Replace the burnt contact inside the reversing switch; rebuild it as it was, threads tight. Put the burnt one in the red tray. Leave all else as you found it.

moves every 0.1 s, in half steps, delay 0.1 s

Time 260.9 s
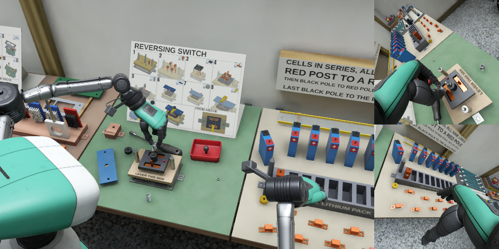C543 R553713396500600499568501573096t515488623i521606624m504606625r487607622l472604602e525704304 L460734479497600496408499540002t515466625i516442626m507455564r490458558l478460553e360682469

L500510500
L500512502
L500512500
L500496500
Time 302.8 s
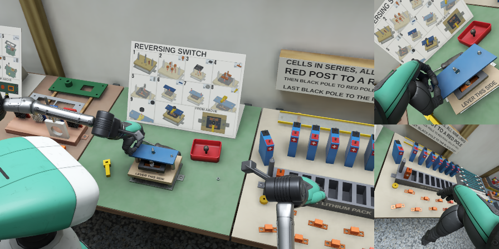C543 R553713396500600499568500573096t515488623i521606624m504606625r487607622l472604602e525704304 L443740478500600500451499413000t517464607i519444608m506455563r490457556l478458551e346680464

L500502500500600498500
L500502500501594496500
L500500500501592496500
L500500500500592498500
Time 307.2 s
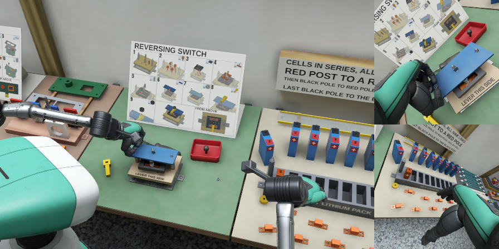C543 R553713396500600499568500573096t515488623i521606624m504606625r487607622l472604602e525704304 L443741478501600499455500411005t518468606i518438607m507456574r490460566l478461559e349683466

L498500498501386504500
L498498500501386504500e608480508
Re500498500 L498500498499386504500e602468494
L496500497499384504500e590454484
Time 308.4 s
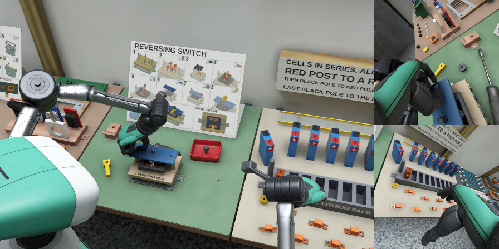C543 R553713396500600499568501573096t515488623i521606624m504606625r487607622l472604602e525703304 L443741477500600500598500482005t518468606i518438607m507456574r490460566l478461559e389669465

Lt500495500i500504500
Li500505500
Lt500501500i500505500
Lt500503500i501505501
Lt500501499i500501499
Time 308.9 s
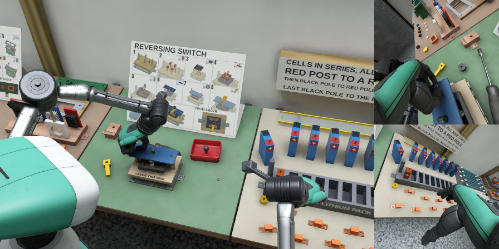C543 R553713396500600499568501573096t515488623i521606624m504606625r487607622l472604602e525703304 L443741477500600500598500482000t518465607i518443608m507456574r490460566l478461559e389669465

Lt500497498i500502498m500500498r500500498l501500499
Lt501494497i501504496m500500497r500500497l501500497
L502500500500502500500m500500497r500500497
L500498500500522500500t500494498i501506497m500500497r500500497l500500497
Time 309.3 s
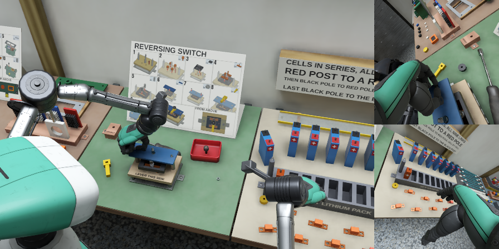C543 R553713396500600499568501573096t515488623i521606624m504606625r487607622l472604602e525703304 L443741477500600500598500482000t518465606i519444607m507456573r490460564l479461558e389669465

L498498502500548500500m500500497r500500497
L498498502500578500500m500500497r500500497l500500498
L497498504498598500500m500500497r500500497l501499498e449480500
L499498504498610500500m500500497l501499498
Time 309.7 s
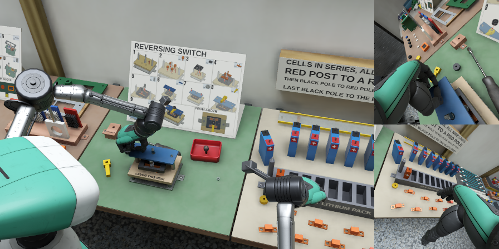C543 R553713396500600499568501573096t515488623i521606624m504606625r487607622l472604602e525703304 L443741477500600500592500460000t517465606i519444608m507456569r490460561l479460555e385668465

L500500502500612498500t501494497m500500497r500499497l500499498
L502500502498614498500e397526510
L502500502498614500500m500500497l500499498e387554510
L502500500500614498500r499499499
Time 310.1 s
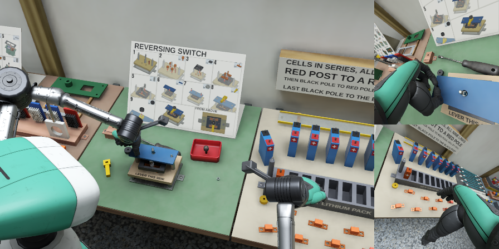C543 R553713396500600499568500573096t515488623i521606624m504606625r487607622l472604602e525703304 L443741478500600500528500404000t517465606i519444608m507456565r490459557l479459552e369668466

L502500500500614498500e385566487
L502500500500612498500
L502500500500612498500m500499499r500498499
L502500500501606496500
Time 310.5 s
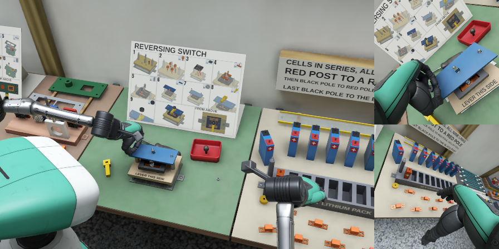C543 R553713396500600499568501573096t515488623i521606624m504606625r487607622l472604602e525704304 L443741479499600500458499409000t518465606i519444608m507456563r490459557l479458551e346681464

L502500500501598496500
L502500500500594498500
L502500500500592498500
L502500498500590498500
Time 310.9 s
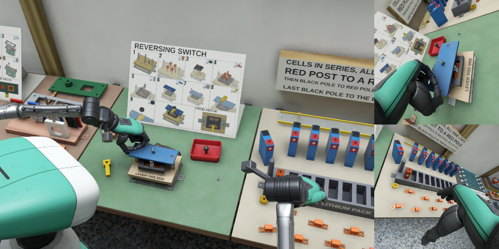C543 R553713396500600499568500573096t515488623i521606624m504606625r487607622l472604602e525704304 L443741479499600500405499468001t518465606i519444608m507455562r490457556l479458551e336687461

L502500498500594498500
L502500498500600500500e555488525
L500500498502606500500
L501500496502612500500
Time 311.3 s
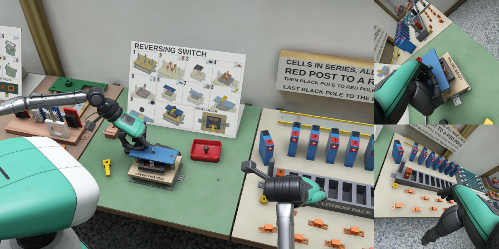C543 R553713396500600499568500573096t515488623i521606624m504606625r487607622l472604602e525704304 L444741478500600500406500535001t518465606i519444607m507455562r490457556l479458551e343686464

L501500496500614500500e597490528
L501500496500614502500
L499500496500614502500
L499500496500616502500e606498509
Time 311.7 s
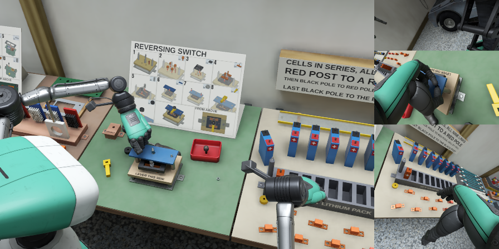C543 R553713397500600499568500573096t515488623i521606624m504606625r487607622l472604602e525703304 L444741477501600501459500591000t518465606i519444608m507455562r490457556l479458551e361685469

L498502498500616502500
L496502497502614502500e584490495
L496500497502598502500
L496500499502578502500
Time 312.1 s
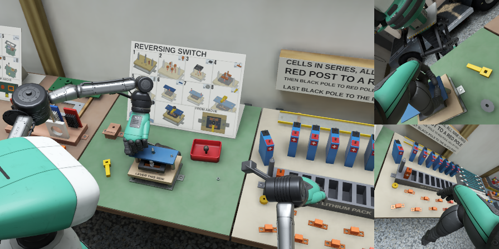C543 R553713396500600499568501573096t515488623i521606624m504606625r487607622l472604602e525704304 L444741477501600499528500596001t518465606i519444607m507455562r490457556l479458551e379684470

L498500500502546502500
L498500500502520502500
hold
hold
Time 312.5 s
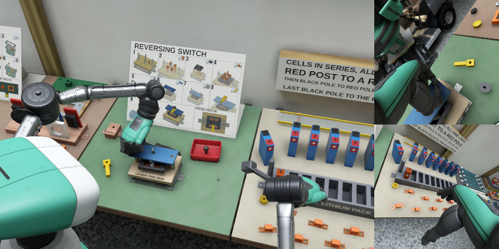C543 R553713396500600499568500573096t515488623i521606624m504606625r487607622l472604602e525704304 L443741477500600500569500573001t518465606i519444607m507455562r490457556l479458551e385684470

hold
hold
L500502502500498500500t500496498i501503499
L500502502500492500500t500499500i500501500
L500502502500472500500t500501500i500499500e488496500
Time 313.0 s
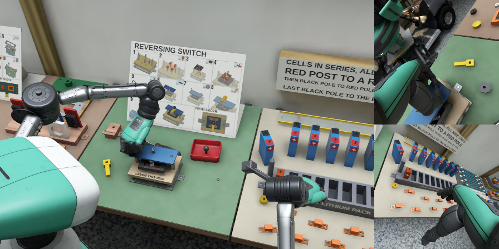C543 R553713396500600499568500573096t515488623i521606624m504606625r487607622l472604602e525704304 L443741477500600500568500573001t518465606i519444607m507455562r490457556l479458551e385684470

L500502502500448500500t500502500i499498500
L500502502500420500500t500503500i499497500
L500500502500400500500t500504500e432506505
L500498502500390500500t500502500i499496500m500501502r500501502l500501501
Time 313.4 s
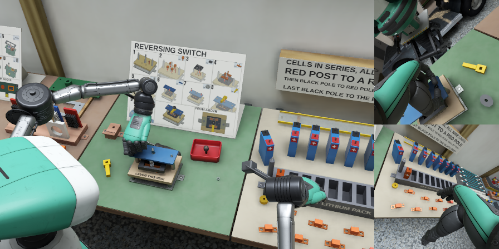C543 R553713396500600499568501573096t515488623i521606624m504606625r487607622l472604602e525703304 L443742477500600500540500592004t518467606i518442607m507455562r490457556l479458551e380684470

L500496500500386500500t500500501m500501505r500502504l500501503
L500498500498386498500t500499500i500498500m500501507r500501504l500501503e398504491
L500498500498386498500t500499500m500501507l501501506
L500498500498386498500m500500506r500502504
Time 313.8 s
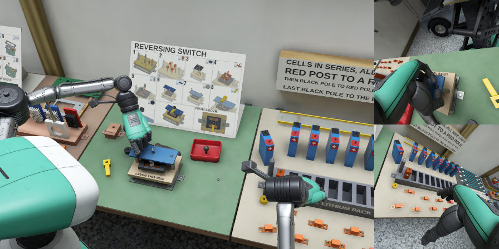C543 R553713396500600499568501573096t515488623i521606624m504606625r487607622l472604602e525703304 L443742477499600500454499589006t518468606i518439608m507456568r490459560l478460554e362685470

L500496500500388498500e404504470
L498498500500392500500m499500502r500502503l500500502
L498498500500396498500m499500501r500500502
L500500500500402498500m500500501
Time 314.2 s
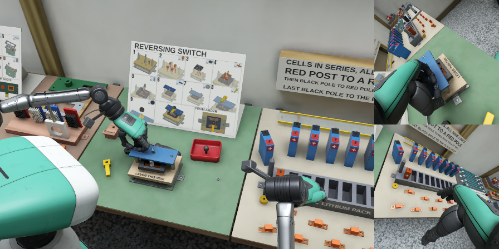C543 R553713396500600499568500573096t515488623i521606624m504606625r487607622l472604602e525703304 L443742478499600500404499529005t518468606i518439607m506457573r490461564l479460559e343686464

L502498500500408498500r500499501l500501501
L500498500498410500500m500500501r500499501
L500498500498408502500r500499501
L500498500500406502500r500500501
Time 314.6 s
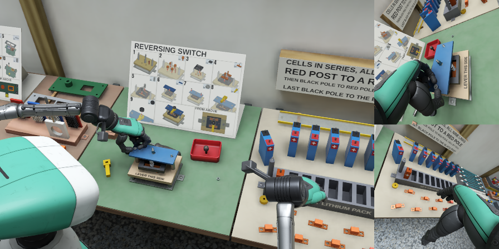C543 R553713396500600499568501573096t515488623i521606624m504606625r487607622l472604602e525703304 L443742478500600499407500464005t518468606i518438607m506457574r490460565l478461560e336688460

L500498500502398502500e547488524
L500500500501390504500
L500502500499386504500
L502498502501386504500
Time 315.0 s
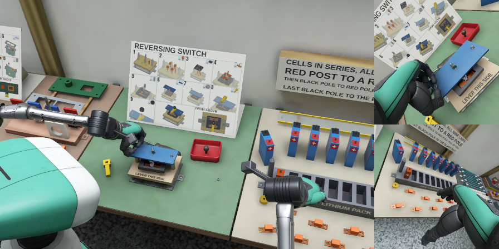C543 R553713396500600499568501573096t515488623i521606624m504606625r487607622l472604602e525704305 L443741478500600499455500410005t518468606i518438607m506457574r490460566l478461560e344685464

L498500500501386504500e618460521
L498498498501386504500
L498498498501384504500e608476508
Re500502500 L498504498499384504500e602472496
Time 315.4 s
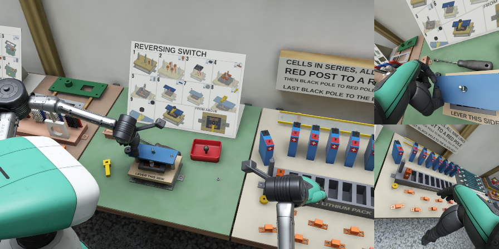C543 R553713396500600499568500573096t515488623i521606624m504606625r487607622l472604602e525703304 L443741478501600500534500406005t518468606i518438607m506457574r490460566l478461560e365679469

L498500498499386504500e590456484
L498498498499388504500e576458480
L498496498500404502500e559474483
L498498498500426500500e539480486
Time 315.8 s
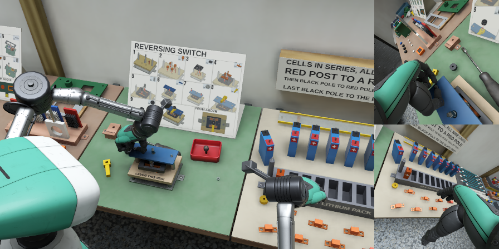C543 R553713396500600499568501573096t515488623i521606624m504606625r487607622l472604602e525704304 L443742477500600500591500458005t518468606i518438607m506457574r490460566l478461560e384672467

L498498498500456500500
hold
hold
L500500500
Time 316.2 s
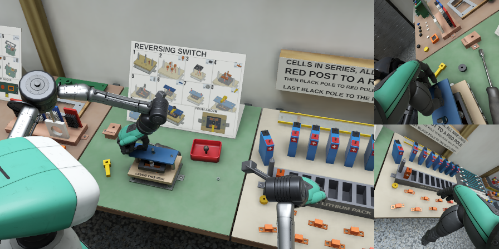C543 R553713396500600499568501573096t515488623i521606624m504606625r487607622l472604602e525704304 L443741477500600500599500484005t518468606i518438607m506457574r490460566l478461560e389669465

Lt500498500i500502500
Lt500495500i500505500
hold
Lt500499500i501505500
Lt500503500i501505500
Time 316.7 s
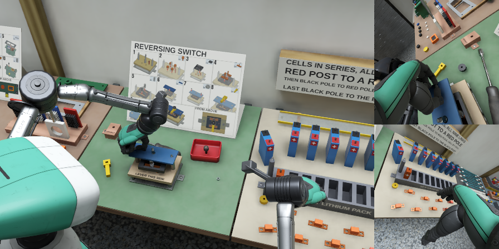C543 R553713396500600499568501573096t515488623i521606624m504606625r487607622l472604602e525704304 L443741477500600500599500483000t518465607i518443608m506457574r490460566l478461560e389669465

Lt500502500i500501500
Lt500498499i500501499m500500499r500500499l501500499
Lt500496498i500502498m500500497r500500497l501500497
L500500500500502500500
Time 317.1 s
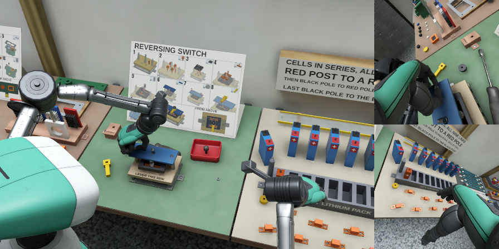C543 R553713396500600499568500573096t515488623i521606624m504606625r487607622l472604602e525704304 L443741477500600500599500483000t518466606i519444608m506457574r490460565l479461559e389669465

L500500500500522500500t501496498i501504498m500500497r500500497l500500497
L498498500500548500500i501505498m500500497r500500497
L498498500500578500500t500495498m500500497r500500497l501499498e470478497
L498500502498600500500t500494498i501506497m500500497r500500497l501499498
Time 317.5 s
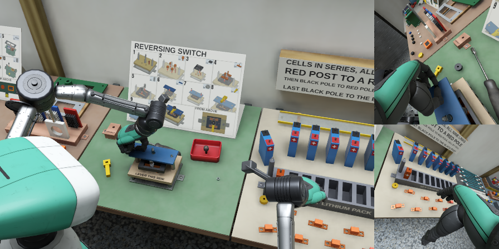C543 R553713396500600499568501573096t515488623i521606624m504606625r487607622l472604602e525704304 L443741477500600500595500468000t518465606i519444608m506457570r490460562l479461556e387669465

L500500502498610500500t500493497m500500497l501499498
L500500502498614498500m500500497r500499498l500500498
L500500502498614498500e399522508
L502500500500614498500m500500497r499499498l500499498e387548508
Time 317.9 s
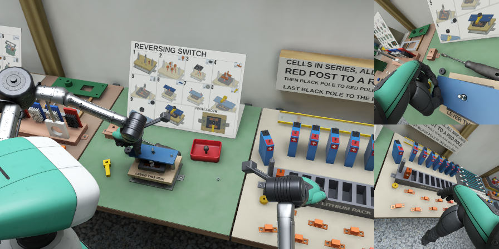C543 R553713396500600499568501573096t515488623i521606624m504606625r487607622l472604602e525704304 L443741478500600499538499407000t518465606i519445608m506457566r491460559l479460553e374666466

L502500500500614498500
L502500500501614496500e378570488
L502500500501614496500m500498499r500499499l500499499
L500500500501612496500
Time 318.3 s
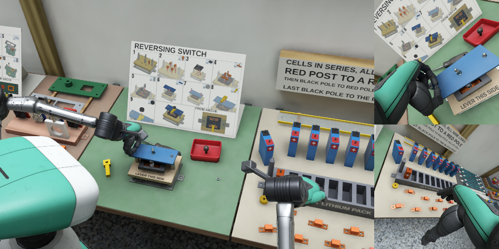C543 R553713396500600499568501573096t515488623i521606624m504606625r487607622l472604602e525703304 L443741479499600500469499405000t517465606i519444608m506456563r490459557l479459552e351677466

L500500500500606498500
L502500500500598498500r500498499
L502500500499594496500
L502500500499590496500
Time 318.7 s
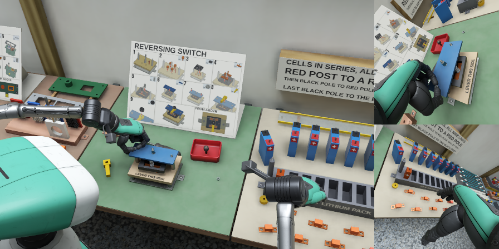C543 R553713396500600499568501573096t515488623i521606624m504606625r487607622l472604602e525703304 L443741479499600500408499461001t517465606i519444608m506455563r490457556l478458551e337686461

L502500500500590498500
L502500500502594498500
L502500500500600498500
L500500500500606500500e570488530
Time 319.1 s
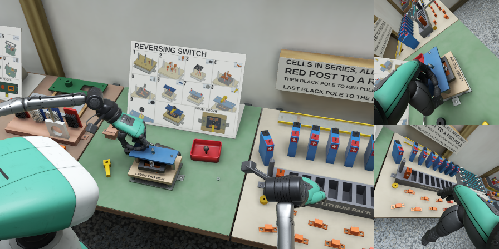C543 R553713396500600499568500573096t515488623i521606624m504606625r487607622l472604602e525703304 L443742478499600500401499517001t518465606i519444608m506455563r490457556l478458551e340687462

L500500498500612500500
L500500498500614500500
L500500498500614500500e604492523
L500500498500614502500
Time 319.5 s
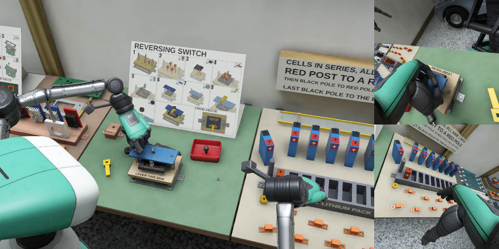C543 R553713396500600499568500573096t515488623i521606624m504606625r487607622l472604602e525703304 L444741477501600500450500587001t518465606i519444608m506455563r490457556l478458551e355685468

L500500498500614502500
L498500498500616502500e597498502
L498500498502614502500
L498500498502598502500e566492495
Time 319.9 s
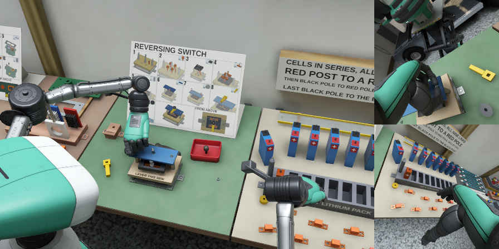C543 R553713396500600499568500573096t515488623i521606624m504606625r487607622l472604602e525703304 L443741477501600500519500598001t518465606i519444608m506455563r490457556l478458551e375685471

L498500500502578502500
L498500500502548502500
hold
L500500500500504502500
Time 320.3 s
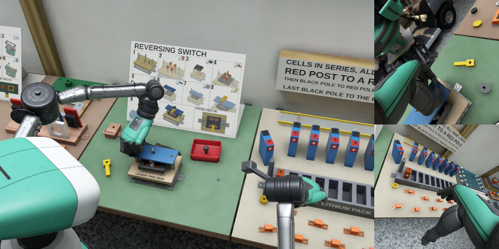C543 R553713396500600499568500573096t515488623i521606624m504606625r487607622l472604602e525704305 L443741477501600500568500573001t518465606i519444608m506455563r490457556l478458551e384684470

hold
hold
Lt500494497
L500502500500494500500t500498499i500502499
L500502500500472500500t500501500i500499500e492496501
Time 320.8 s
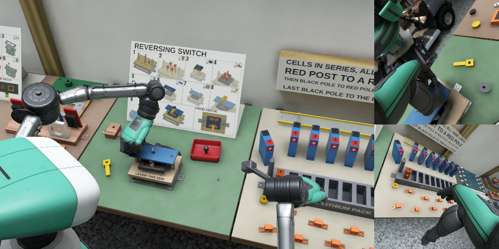C543 R553713396500600499568500573096t515488623i521606624m504606625r487607622l472604602e525704305 L443741477500600500569500572001t518465606i519444608m506455563r490457556l478458551e385684470

L502502502500448500500
L500500502500420500500t500502500i500498500
L500500502500398500500t500503500i500498500e434510507
L500498502500388500500t500504500i500497500
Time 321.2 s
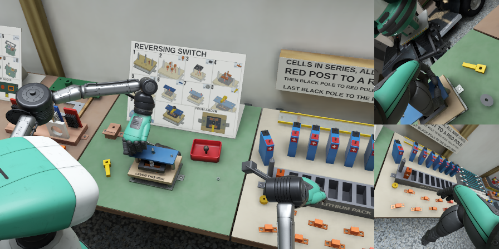C543 R553713396500600499568501573096t515488623i521606624m504606625r487607622l472604602e525703304 L443742477500600500532500595003t518467606i519443608m506455563r490457556l478458551e381684470

L500498502500386500500t500501500i499496500m500501503r500501502l500501501e403500496
L500498500498386500500
L500498500498386500500m500501504l501502502
L498498500500386500500m500501505r500501502l501501505e393504474
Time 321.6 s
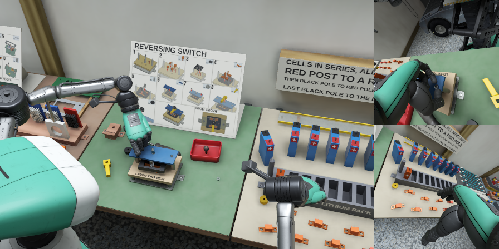C543 R553713396500600499568501573096t515488623i521606624m504606625r487607622l472604602e525703304 L444742477499600500454500589006t518469606i518439608m506456565r490458557l478459552e362685470

L498498502500388498500m500500506r500503504
L500498500500392498500m500500505r500502506l500500504
L500498500500398498500m500501503l500501502
L500498500500404498500m500500502r500499503l500500502
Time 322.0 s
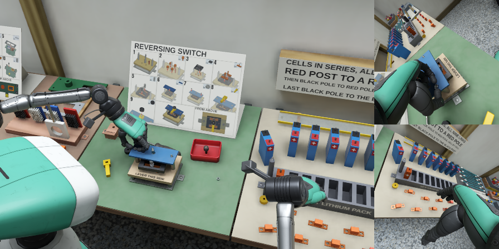C543 R553713396500600499568501573096t515488623i521606624m504606625r487607622l472604602e525704304 L443742478499600500405499530006t518468606i518438608m506456572r490460563l479461557e343686464

L500498500498408500500m500500502r500500502l500500502e466502484
L500498498498410500500r500500502
L500498498500408502500
L498500500500406502500e518500513
